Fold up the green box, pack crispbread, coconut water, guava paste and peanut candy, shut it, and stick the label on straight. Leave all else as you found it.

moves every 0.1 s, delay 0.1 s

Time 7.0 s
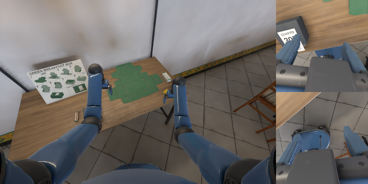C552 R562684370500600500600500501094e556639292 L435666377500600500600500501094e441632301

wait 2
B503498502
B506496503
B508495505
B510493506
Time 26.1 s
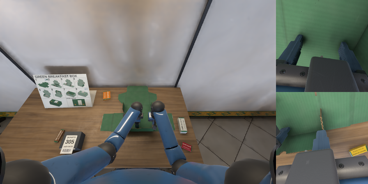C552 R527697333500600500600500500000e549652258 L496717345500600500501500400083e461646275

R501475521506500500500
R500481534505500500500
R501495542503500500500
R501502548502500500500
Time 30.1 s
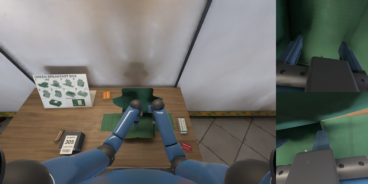C552 R527696357500594534600500500000e548651260 L494705342500600500501500400083e458648271

L477466486
L468478479
L461485475
L459491474
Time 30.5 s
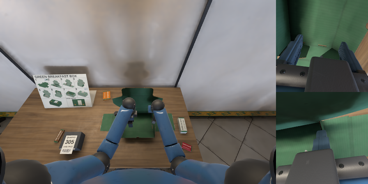C552 R527696357500594534600500500000e548651260 L481693333500600500501500400083e452651261

L462503476
L467514481
L481513496
L494507513
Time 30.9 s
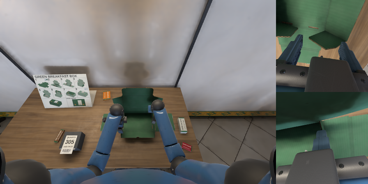C552 R528696357500594535600500500000e549651261 L468696326500600500501500400083e447653251

L500502522
L501501525
L501504526
L500508526
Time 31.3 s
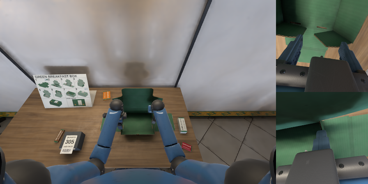C552 R527697357500594535600500501000e548651261 L467695336500600499501499400084e449651261

L500513522
L500517518501500500491
L500516509
L500513501
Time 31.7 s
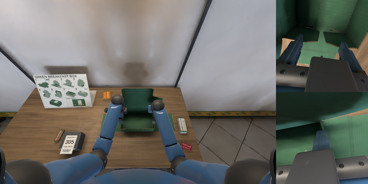C552 R527697357500594535600500501000e548651261 L467698344500600499500499400082e450650268

hold
R502502500499500500500
R515494492493500500500
R528486484487500500500
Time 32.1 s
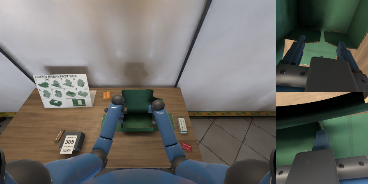C552 R530696355500595530600500500000e549651260 L467698344500600500501500400074e450650267

R532491486489500500500
R530503491493500500500
R529509494494500500500
R529509495495500499500
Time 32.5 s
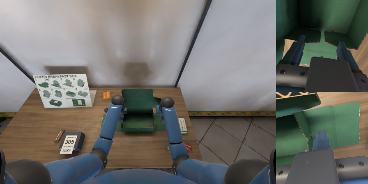C552 R544695350499598518600501501000e551651261 L467698344500600501501501400074e450650267

R529508495495500499500
R528509495495500500500
R528509496495501500500
R529509495495501499500
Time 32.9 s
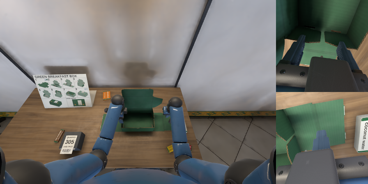C552 R557699347499599510600501500000e553651262 L467698344500600501501501400074e450650267

R528509495495500499500
R527510495495500500500
R526510495495500500500
R525513496496500499500
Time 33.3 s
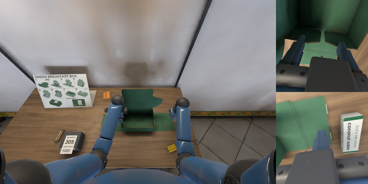C552 R569703345499600503600501500000e556651265 L467698344500600501501501400074e450650267

R517527497497500499500
R508538499498500500500
R502532500
R500519501
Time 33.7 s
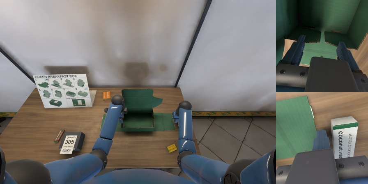C552 R574716344500600500600500500000e557650266 L467698344500600501501501400074e450650267

R499508501
hold
hold
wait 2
R497501504500499500500
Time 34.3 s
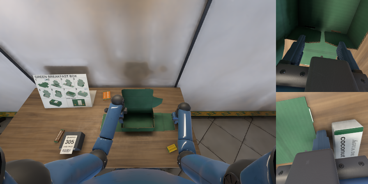C552 R574718344500600500600500500000e557650266 L467698344500600501501501400074e450650267

R494498507500498500500
R493489507500498503500
R493480503500499507500
R488475501500500512500
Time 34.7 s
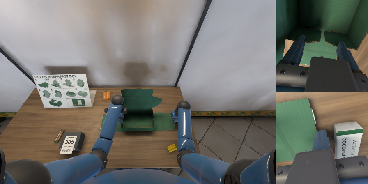C552 R572713345496600500600504503000e557650268 L467698344500600501501501400074e449650267

R483475500500500517500
R477480500500500519500
R473487500501500520500
R471498501501501520500
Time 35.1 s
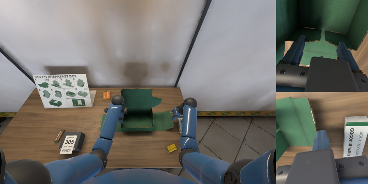C552 R564703346470595501595530502000e559649269 L467698344500600501501501400074e449650267

R469508502501501520500
R470509503502501519500
R473505503502501518530
R481502502502501512500
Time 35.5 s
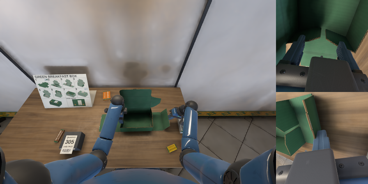C552 R552706346445583503583555502000e560649269 L467698344500600501501501400074e449650267

R492502501
hold
hold
hold
